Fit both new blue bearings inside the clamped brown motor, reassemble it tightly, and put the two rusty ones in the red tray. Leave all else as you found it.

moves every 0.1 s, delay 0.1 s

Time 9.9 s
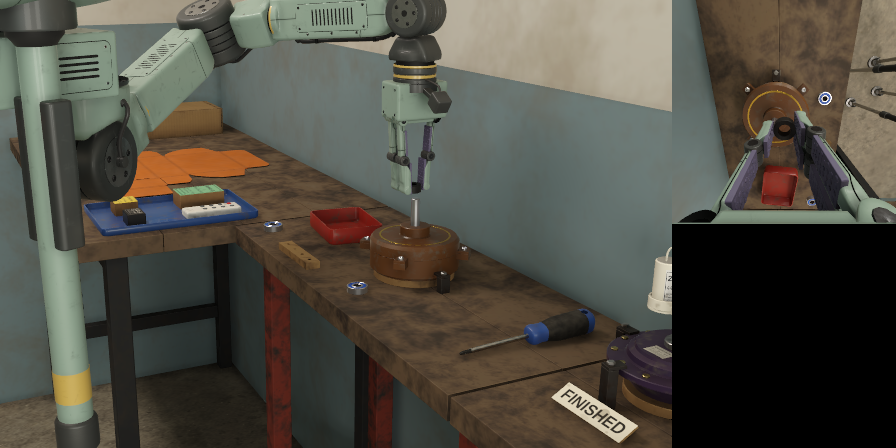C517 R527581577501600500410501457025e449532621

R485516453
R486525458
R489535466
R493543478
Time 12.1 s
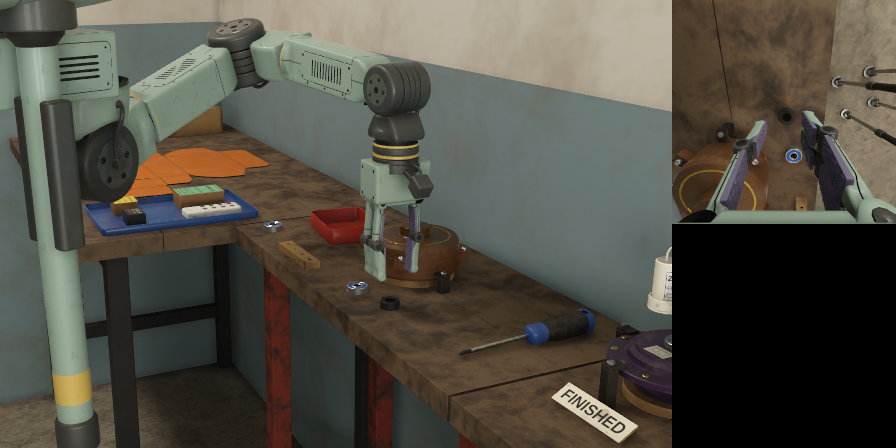C517 R520602550500600500408500460044e460538618

R539490481500538501500
R541498480500538500500
R542501479500539500500
R542501480500538499500
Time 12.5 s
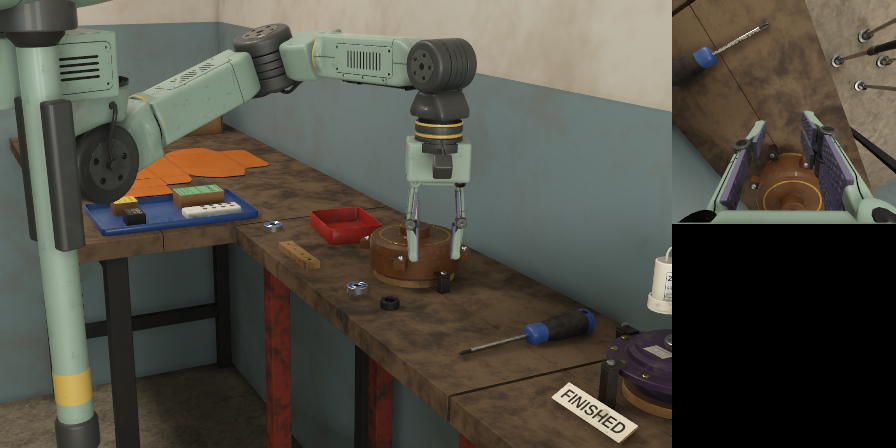C517 R535596543499600499401499510044e473541608

R542501479500538499500
R543501479500538499500
R542501479500538499500
R541501481500536498500
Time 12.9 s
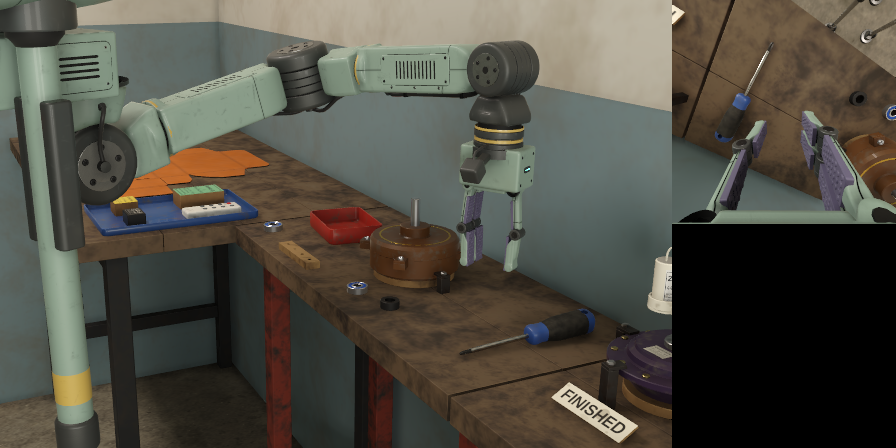C517 R553596534499600499422499563044e487546594

R537503483500528498500
R533506484501519499500
R523510489501509499500
R513511494
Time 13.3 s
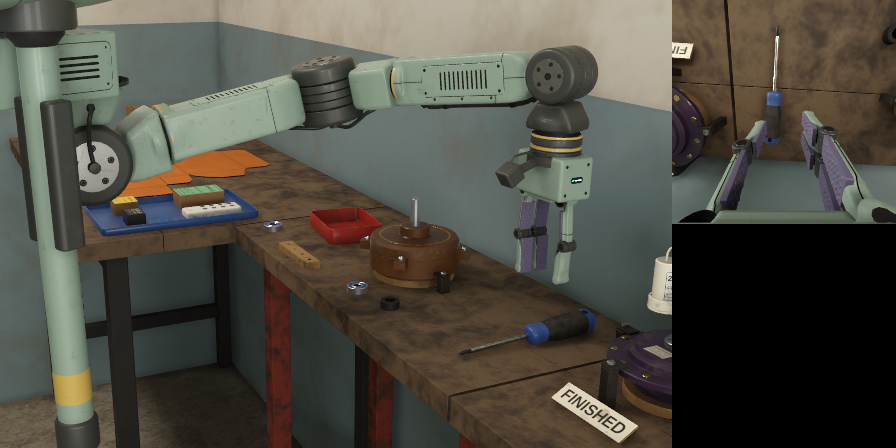C517 R569597526499600500455500589044e496549577

R507508498
hold
hold
hold
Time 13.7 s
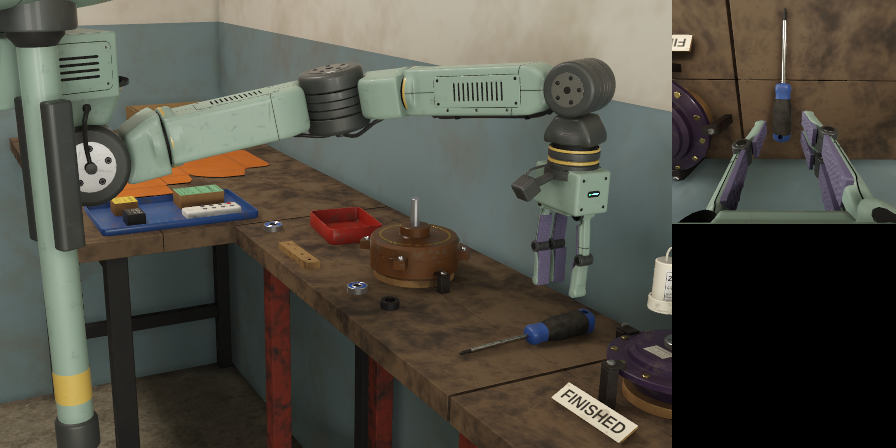C517 R573601524499600500457500590044e498550573

R500501500500486500500
R500503500500472500500
R500504500500467500500
R500504500500467499500
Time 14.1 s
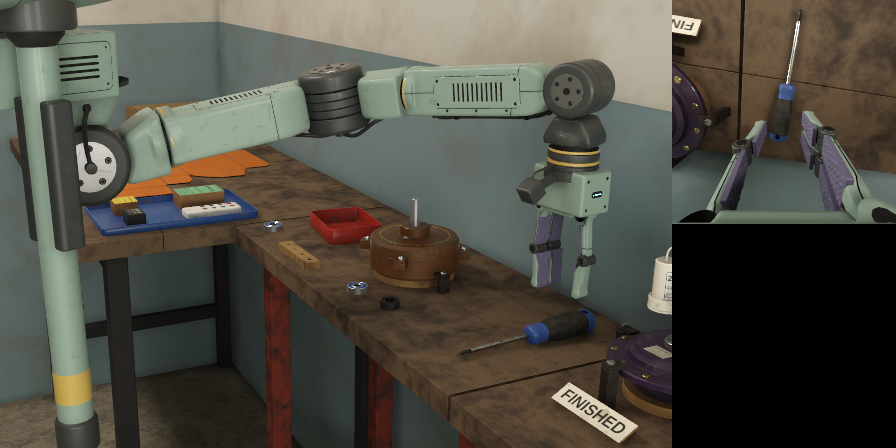C517 R573601524500600500439500580044e498550574

R501503500500467499500
R501503500500467500500
R500503500500466500500
R500503500500467500500
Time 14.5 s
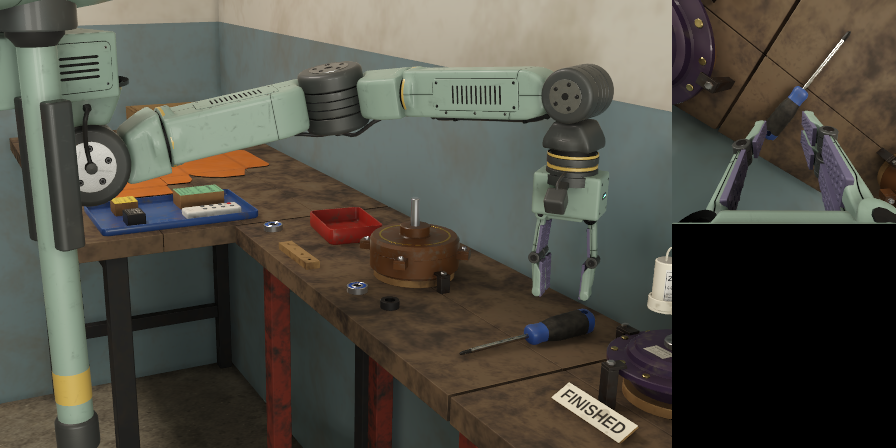C517 R573603524500600500409500541044e498550574

R500503500500467500500
R500504499500467500500
R500504499500467500500
R500503500500467500500
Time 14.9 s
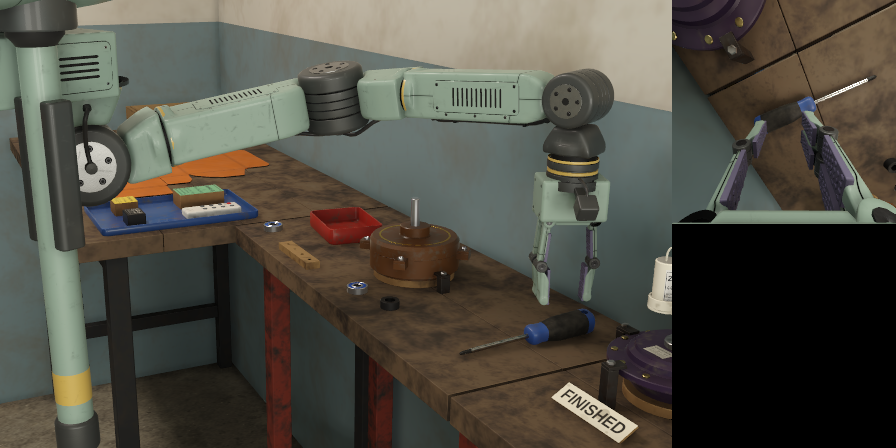C517 R573604524500600500400500493044e498550574

R500503500500467500500
R501503500500467500500
R501503500500467500500
R500503500500467500500
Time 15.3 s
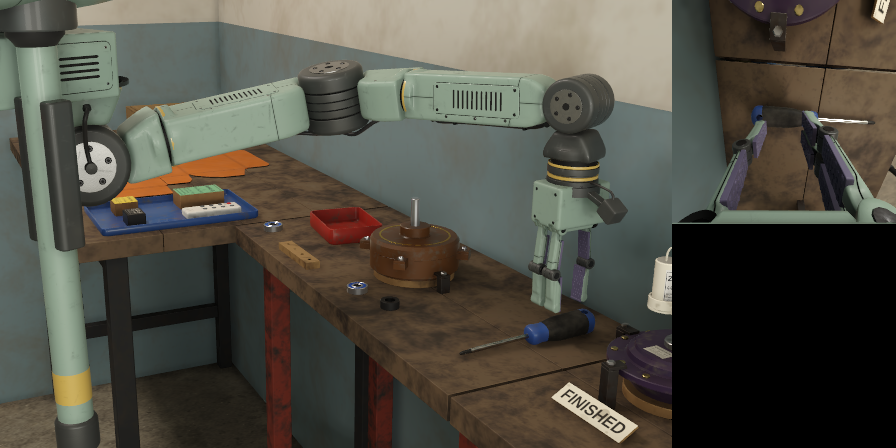C517 R573605524500600500416500446044e498550573

R500503500500467500500
R500503500500466499500
R500503500500467499500
R500503500500467500500
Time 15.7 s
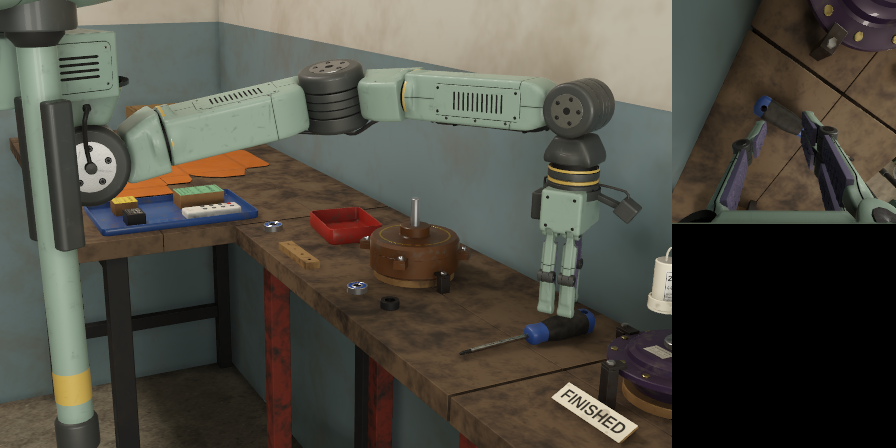C517 R573607524500600500452500412044e498549574

R501504500500467500500
R501504499500467500500
R500503499500467500500
R500504500500468500500
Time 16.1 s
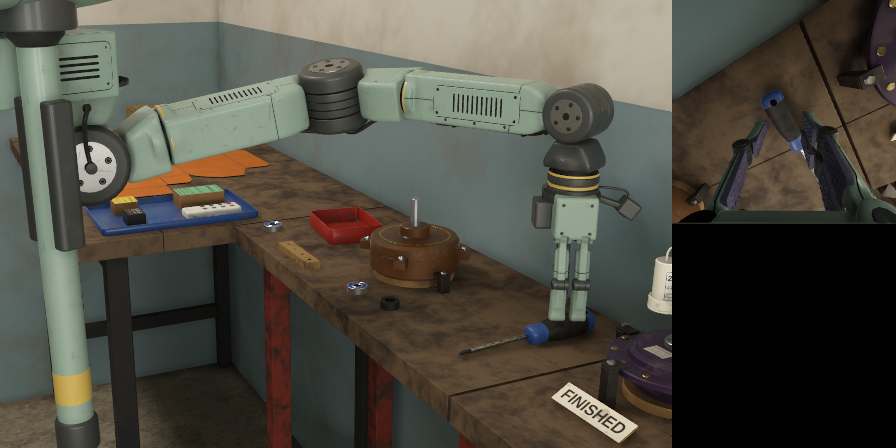C517 R574608524500600500500500400044e498549573

R500509500500474500500
R500515500500481500500
R500518500500490500500
R500518500500497500486
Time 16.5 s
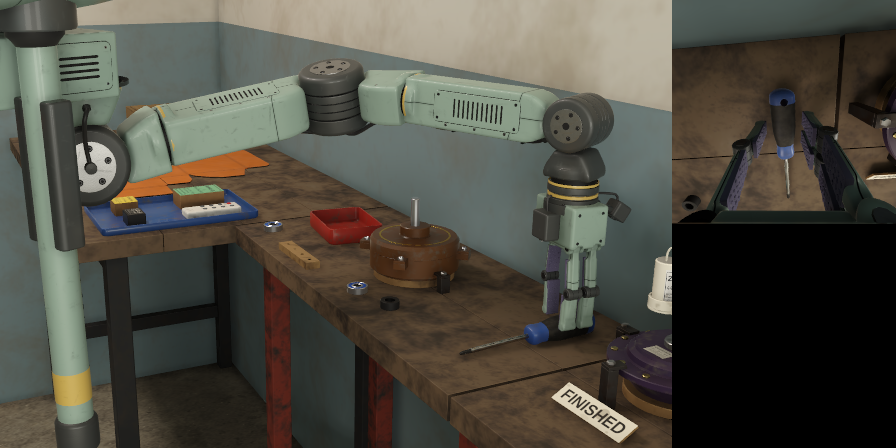C517 R574612524500600500538500407044e498550573

R500511500
hold
hold
hold
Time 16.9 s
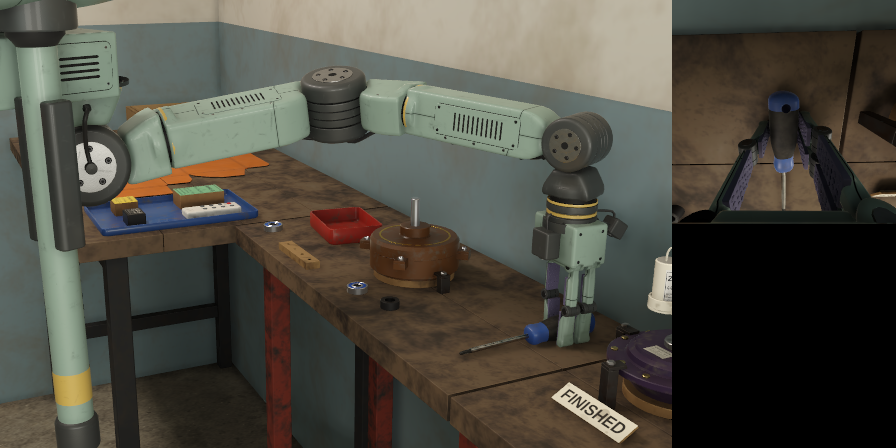C517 R574617524500600500540500409032e498552574

hold
R500500500500500500497
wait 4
R499489499499502499500
R498480499499505498500
R498478499500510497500
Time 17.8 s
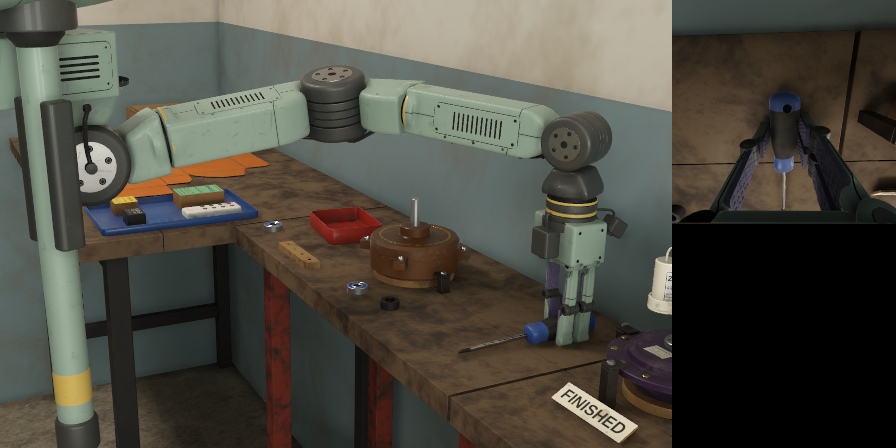C517 R573616524501600500539500408032e498551574

R499482500500514496500
R500484501499516495500
R499484503498517494500
R499485506499517494500
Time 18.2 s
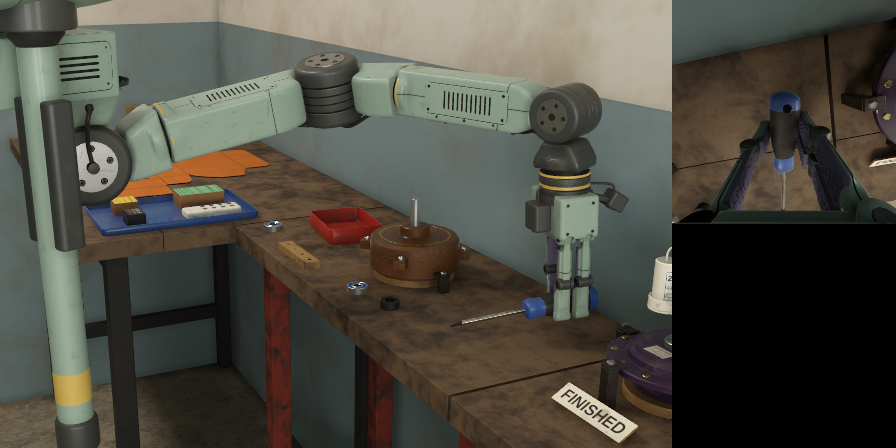C517 R573607524507600499522497402032e496547578

R500487509499517495500
R500489511499516495500
R501491513498516494500
R501492513498517495500
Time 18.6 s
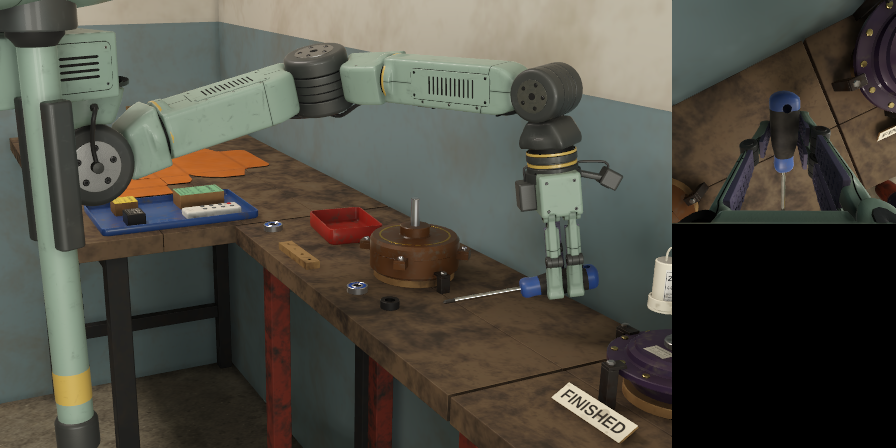C517 R573602527515599494496495400032e492545585

R501493514499517495500
R501493514499517494500
R501493514499516494500
R501493514499516495500
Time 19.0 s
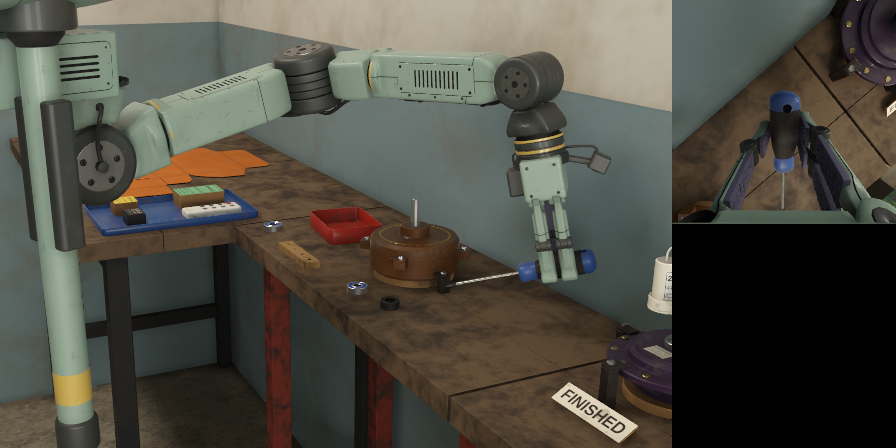C517 R573598533521597488470495405032e487546594

R500493514499517495500
R500493514499517494500
R500493515499516494500
R498493516499515495500
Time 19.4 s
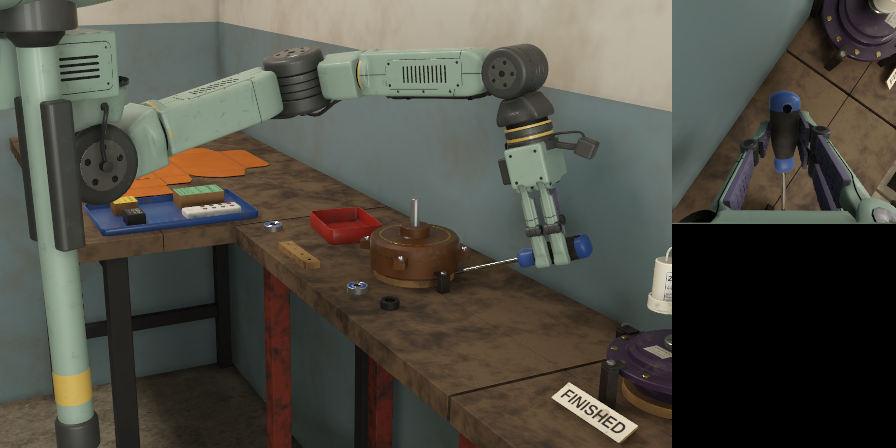C517 R573595539525595481447497415032e483548601

R495493519499513496500
R490495519500507498500
R485495520
R485486516502500503500
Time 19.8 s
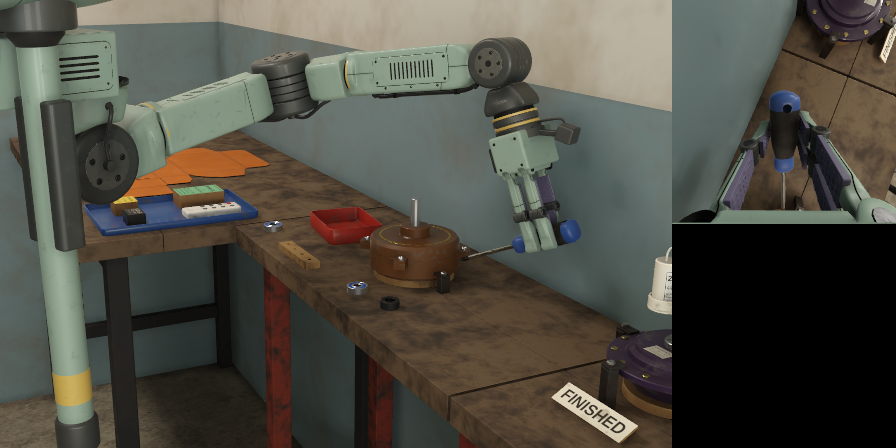C517 R571593547527593475433500426032e477550608

R487476514504500505500
R486473513506500507500
R484474515506500507500
R483476515506500506500
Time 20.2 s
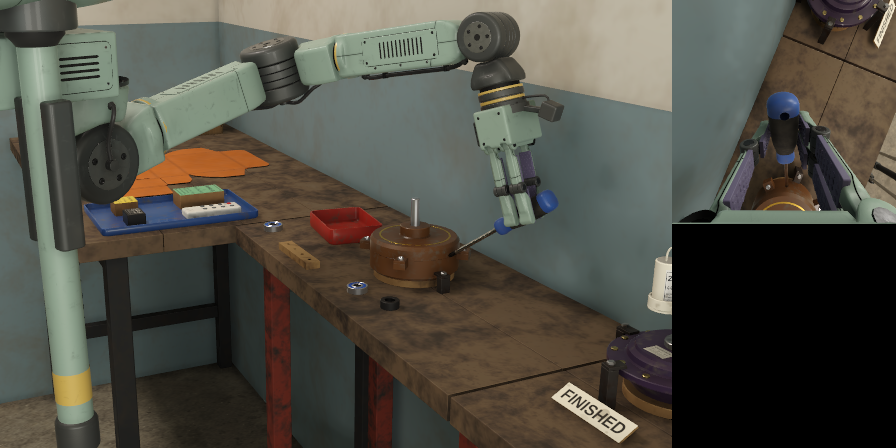C517 R565584554522596480432500426032e474543609

R482478517506500506500
R480481518506500507500
R479485520506500507500
R478488521506500507500
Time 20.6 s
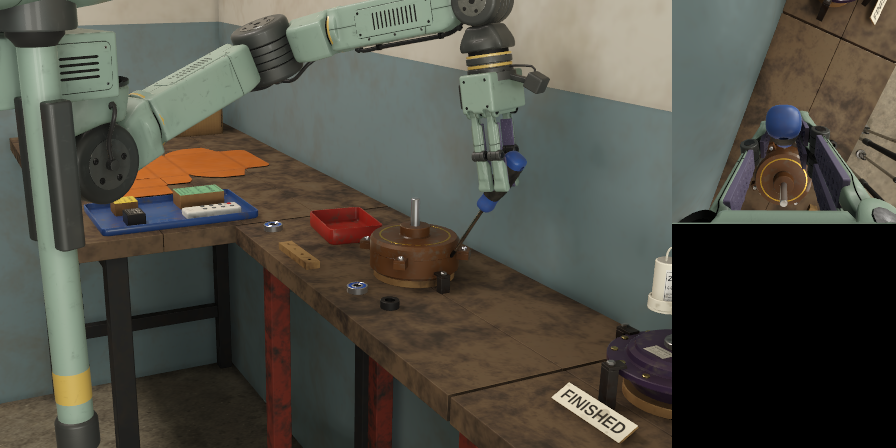C517 R556575561513599488432500426031e471536609

R476490522506500507500
R476493522506500506500
R478495521506500506500
R487498513
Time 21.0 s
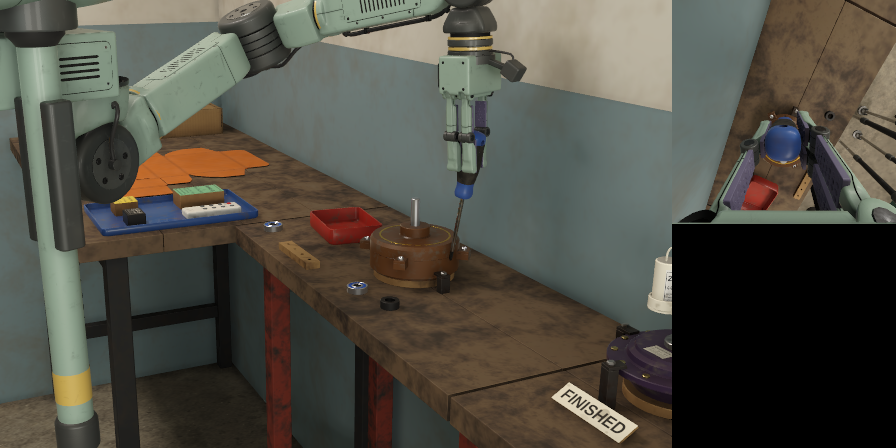C517 R546570570503600497432500426031e465531611

R495497504501500502490
R499486500500500501490
R500474500501500501490
R500480500501500500500
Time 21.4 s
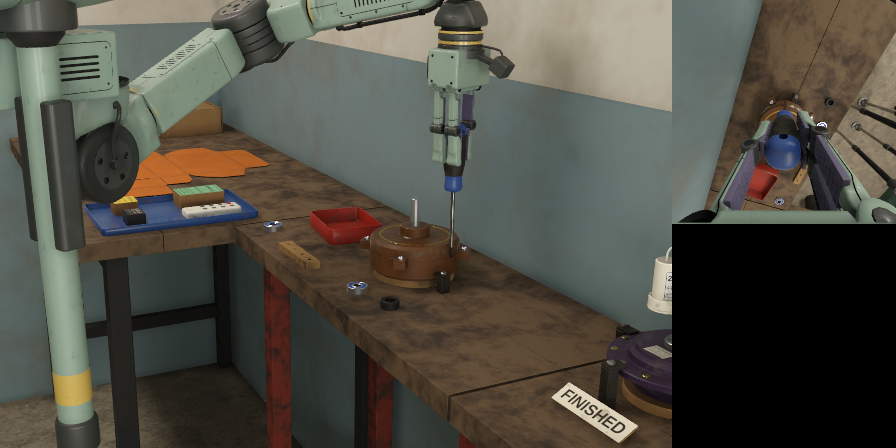C517 R543567574500600500432499426031e464529611

hold
hold
R500500500
R501499500500503500500
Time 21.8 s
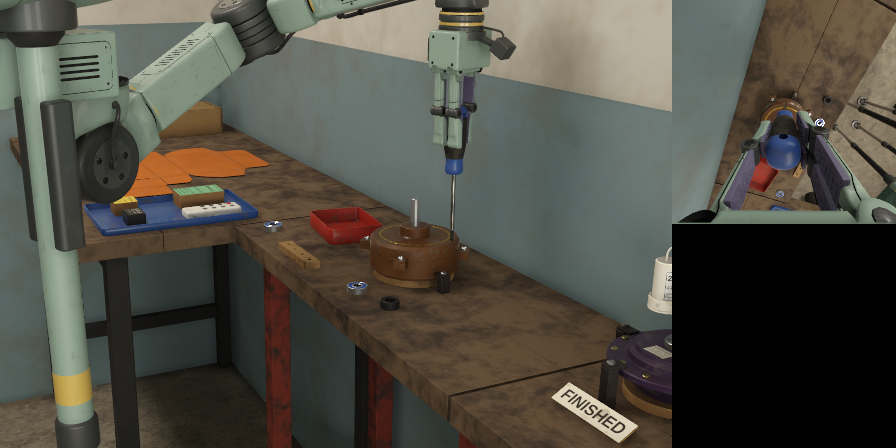C517 R543562574500600500432500426030e464527609

R505497504500521500500
R510496508501541500500
R512498512501550500500
R511499511501551499500
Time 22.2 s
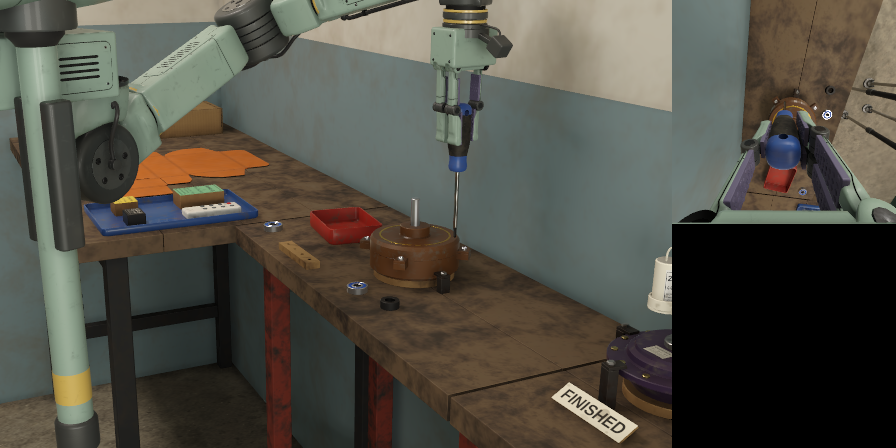C517 R545561575500600501413500451030e466528609

R506500508500551499500
R501500503500552500500
R499500500500553500500
R499500499501552500500e500501501
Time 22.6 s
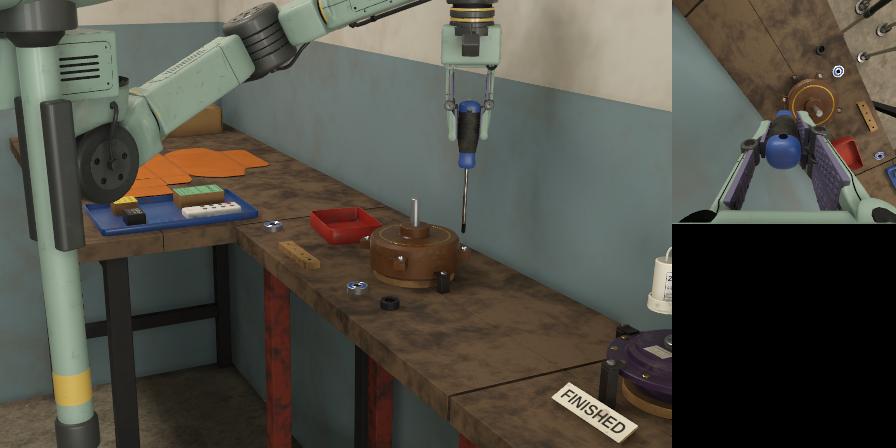C517 R548561579501600500403501525030e468533609

R499503500500552500500e497499502
R499506501500551500500
R500508502500551500500
R500507501500548500500
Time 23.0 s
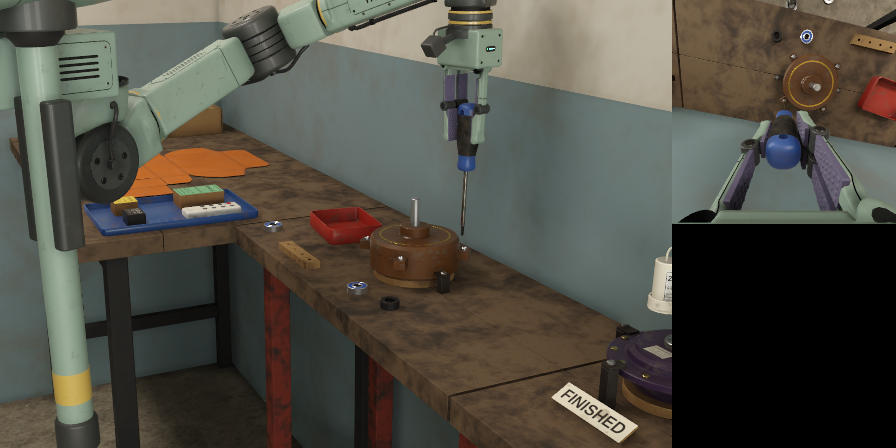C517 R547563579502600500448501586030e468534610

R499505500500531500500
R500501500500511500500
R500499500
hold
